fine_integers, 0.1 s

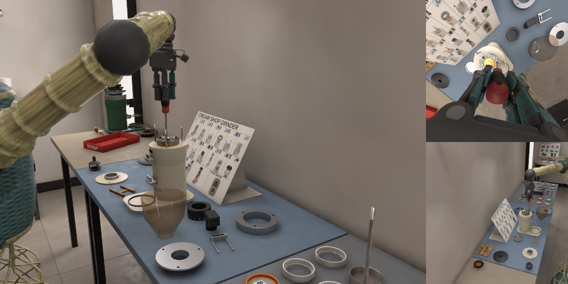R 629 -130 399, -1 1 -100, -80 -60 0, 31. Base. Camera 151 -1365 594, 46 85 -27, 88 -48 -1
62884,-12997,39899,-28069,13993,256,3062,0,0,0

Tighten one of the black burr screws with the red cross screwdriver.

62780,-12971,39775,-24179,20108,252,0,-4,1,0
